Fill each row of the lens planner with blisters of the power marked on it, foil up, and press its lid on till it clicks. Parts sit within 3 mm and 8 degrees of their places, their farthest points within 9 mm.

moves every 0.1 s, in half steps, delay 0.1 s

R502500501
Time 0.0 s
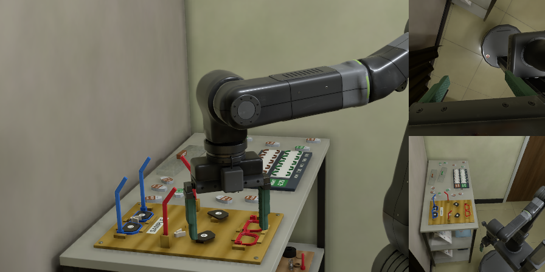C517 R505622507500600500597500523110e595545519

B501499501
B504495504
B508490507
B512485511
B516481515
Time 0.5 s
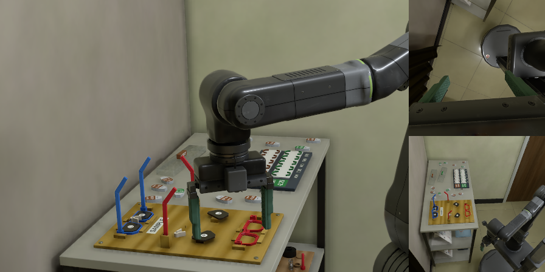C517 R507622508500600500597500524110e596545521

B519476519
B523472522
B526468525
B530464527
B533461530
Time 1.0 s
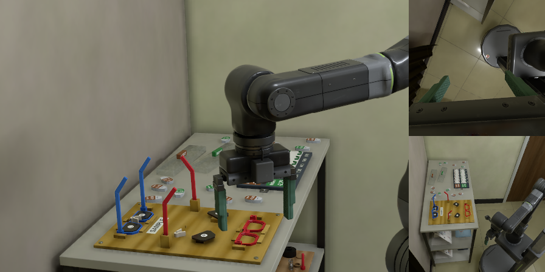C517 R518622517500600500595500532110e606545536

B536458533
B538455536
B540452538
B542450539
B544448541
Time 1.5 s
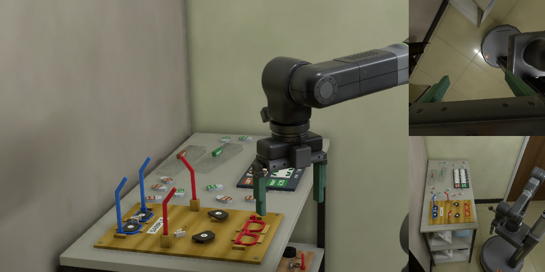C517 R535622533500600500590500544110e619545563

B546447542
B547446543
B547445543
B547445543
B547445543
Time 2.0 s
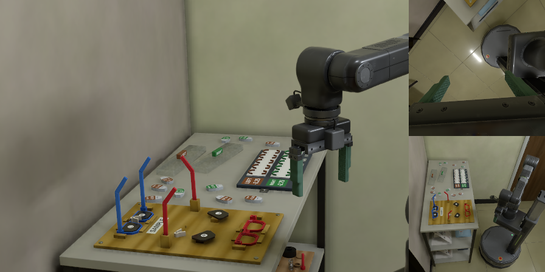C517 R553622557500600500581500558110e630545599

B547446543
B546446543
B544448541
B543450540
B541452538
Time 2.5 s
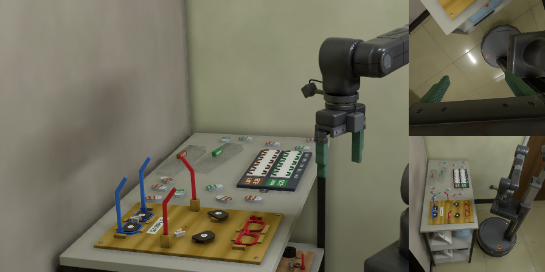C517 R566622582500600500571500571110e635545636

B539454536
B536457534
B534460532
B531463529
B527467525
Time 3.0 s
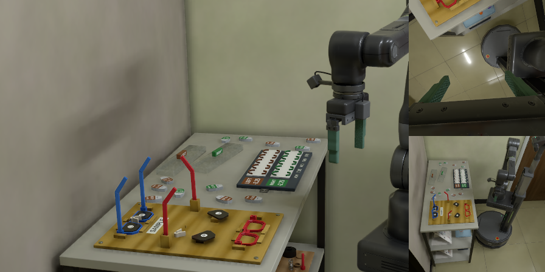C517 R573622604500600500561500579110e635545668

B523471522
B520475519
B517480516
B513484512
B509489509
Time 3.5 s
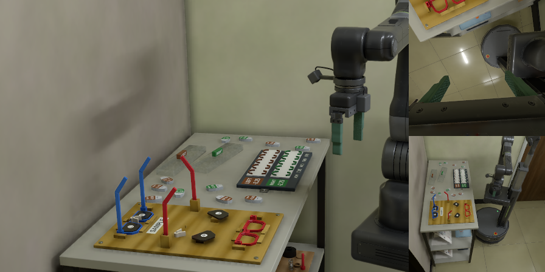C517 R576622617500600500555500584110e633545687

B505494505
hold
hold
hold
hold
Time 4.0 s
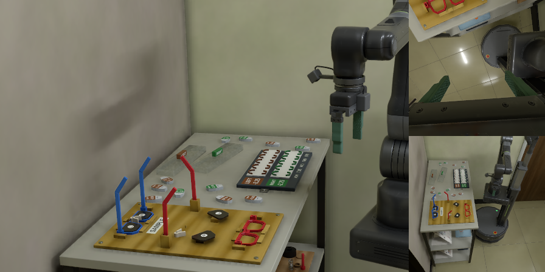C517 R577622619500600500554500584110e632545691

hold
R489504512500504500460
R473508522500508500460
R453516540500514500460
R432524557500520500460
R417530568500524500462
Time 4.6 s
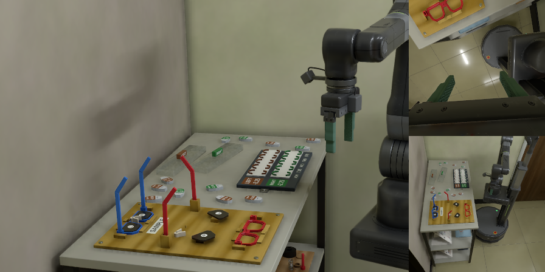C517 R571624623500600500559500581078e632545689

R408532573500526500500
R406532575502528501500
R406530575502528501500
R405532576500528503500
R405534576500528503500
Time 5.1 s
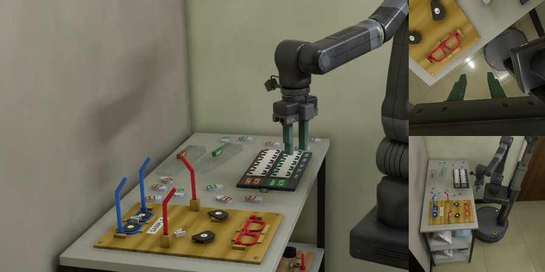C517 R547632643501600500577499564040e625545681

R408536576502528501500
R406540575502528501500
R405544576502528501500
R405546576502528501500
R406548575500528503500
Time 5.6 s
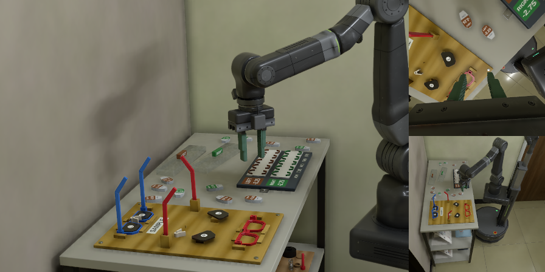C517 R521643663501600500591499542040e605548675

R408550576500528503500
R408552576502526501500
R406554575502526501500
R406554575500528503500
R409552574499528502500
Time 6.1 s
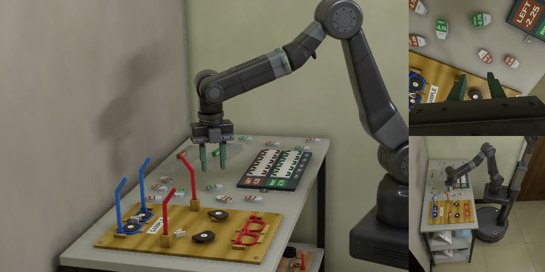C517 R496657684501600500599499517040e578557677

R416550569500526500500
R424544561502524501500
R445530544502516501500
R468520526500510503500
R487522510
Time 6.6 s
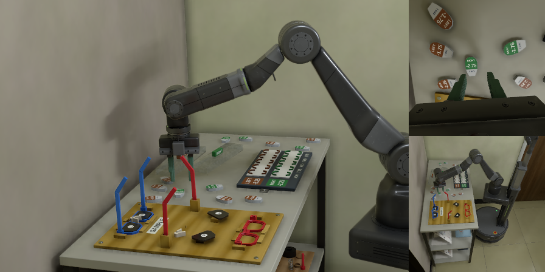C517 R475670701501600500600499495040e556572684

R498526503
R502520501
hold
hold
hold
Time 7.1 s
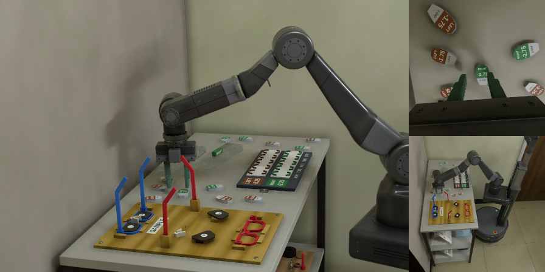C517 R473675702500600500600500493040e553575685

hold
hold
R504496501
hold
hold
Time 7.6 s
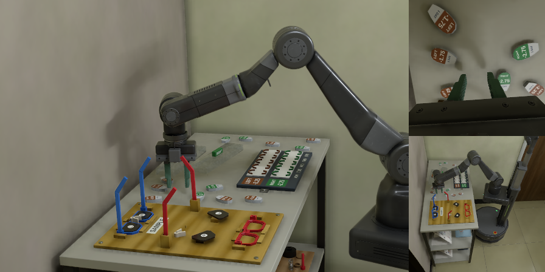C517 R473675702500600500600500493040e554574685

hold
R512492494497500500500
R528488486493502500500
R552490474487502500500
R566498465482502501500
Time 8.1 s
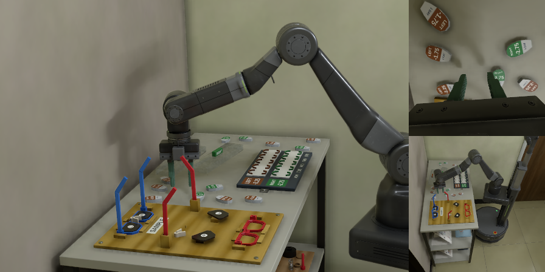C517 R477674700500600496600500492040e556572685

R558506469484500501500
R539512482490500500500
R519520492494500501500
R507526498
R503522500
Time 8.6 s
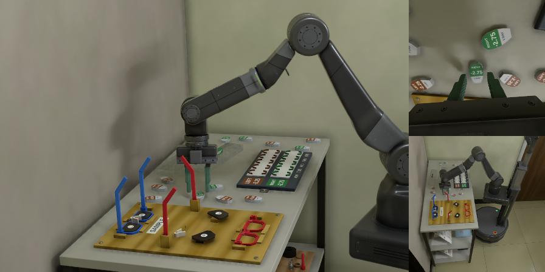C517 R487677694499599486600500492040e563567685

R502514501
hold
hold
R503498500500500500483
hold
hold
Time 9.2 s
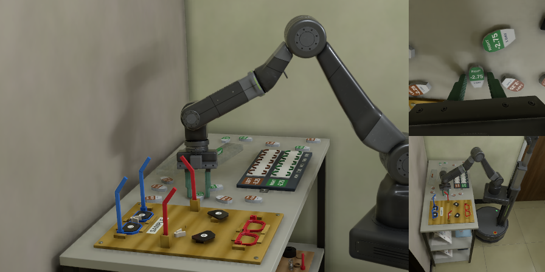C517 R487680694499599486600500492040e561568685

hold
hold
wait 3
R502484501
R503470502
R514468508500494500500
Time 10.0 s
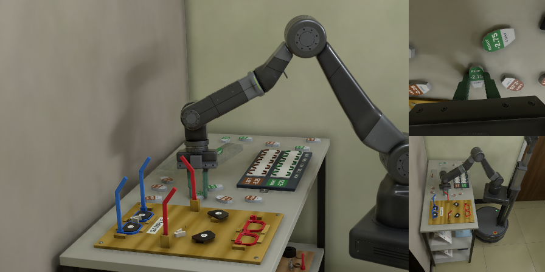C517 R487679694499599486600500492027e562568685

R530472517500484500500
R552476534500470500500
R574478548500458500500
R588480559500450500500
R595482564500444500500
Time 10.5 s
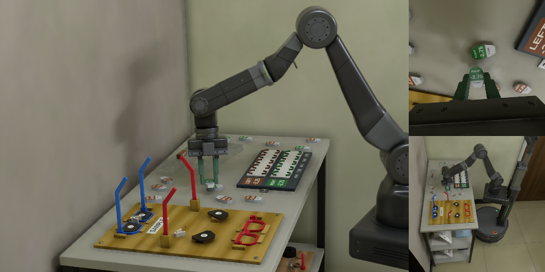C517 R497672701502599486599500513027e570562688

R598486566501442498500
R598488566501444498500
R598490563500444500500
R599492564500442500500
R598496566501442498500
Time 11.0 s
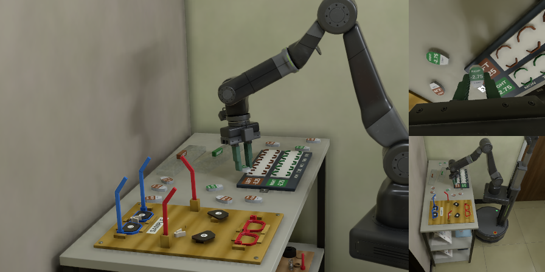C517 R523668719508599488579501561027e585554693

R596500565501444498500
R590502560501446498500
R582504554503452500500
R558512539503466500500
R536516522501478498500
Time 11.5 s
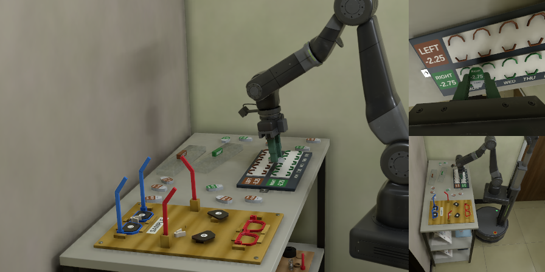C517 R548669735513599494539500592027e597550696

R517512510
hold
hold
hold
hold
hold
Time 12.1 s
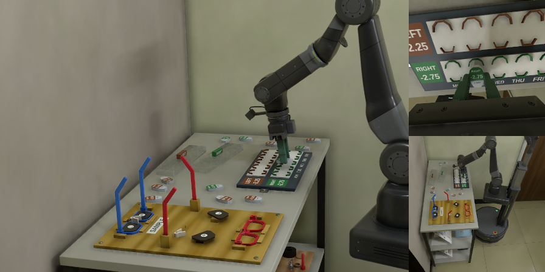C517 R553671738514599496530500596027e597550698

R500500500
hold
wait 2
R501508498
R501518498499498502500
R500520500
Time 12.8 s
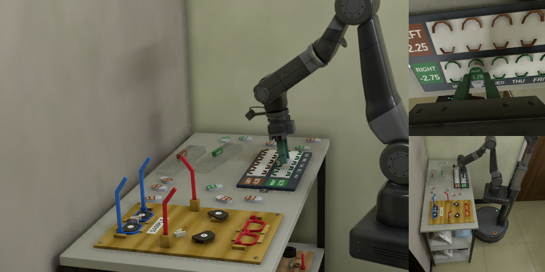C517 R553672738514599496530500596027e597550698

R500516500
R500512500
R501506498502500501513
R501502498
hold
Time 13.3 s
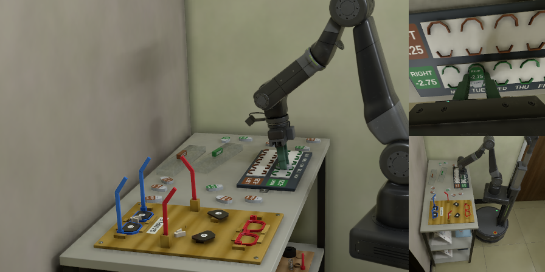C517 R553676738513599496529500596027e594551699

hold
hold
hold
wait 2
R502484501
R500470500
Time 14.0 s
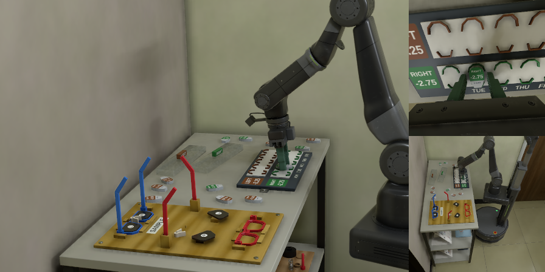C517 R553676738513599496529500596040e594551699

R490468493500498500500
R476476485500494500500
R454482475500486503500
R432486464501480506500
R418492456501476506500
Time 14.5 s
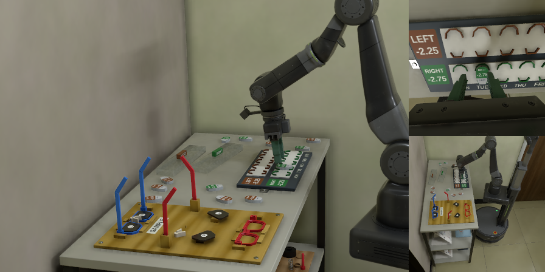C517 R547669736512599497524500597040e596550696

R412496451501474508500
R407500450501474508500
R407502450500474507500
R407504450500474507500
R410508453498474509500
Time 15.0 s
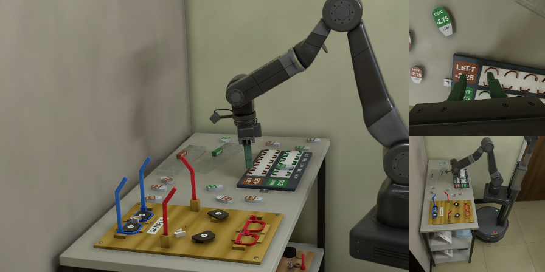C517 R522669723507600500500500600040e585554692

R416512455498476509500
R424514461498480506500
R446518472499484504500
R468520483499490504500
R489512492
